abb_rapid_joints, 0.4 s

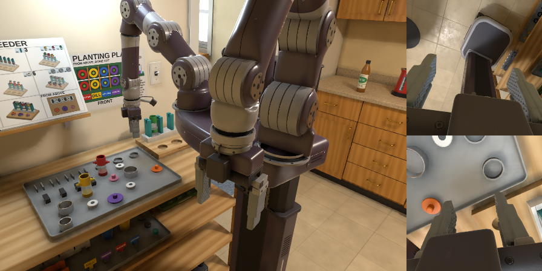R joints 77 51 -2 123 0 7 -66, 136 -519 1025, 0 0 -100, -19 -98 0, 52. L joints 17 -12 27 129 0 36 0, 278 255 1214, 0 0 -100, 29 -96 0, 94. Torso joints 915. Base. Camera 551 548 1538, -54 -73 -42, -81 58 3
T_ROB_R: MoveAbsJ [77.0,51.4,-1.7,122.8,0.1,7.3,-66.0], vmax, fine, tool0;
T_ROB_R: g_MoveTo 52.1;
T_ROB_L: MoveAbsJ [17.0,-11.7,27.1,128.9,-0.3,35.9,0.3], vmax, fine, tool0;
T_ROB_L: g_MoveTo 94.0;
Set_torso [914.6];
Set_base [0.0,0.0,0.0];

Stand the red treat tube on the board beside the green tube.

T_ROB_R: MoveAbsJ [60.4,54.2,-1.1,119.2,1.9,7.7,-42.3], vmax, fine, tool0;
T_ROB_L: MoveAbsJ [17.0,-11.6,27.1,128.9,-0.2,35.9,0.1], vmax, fine, tool0;
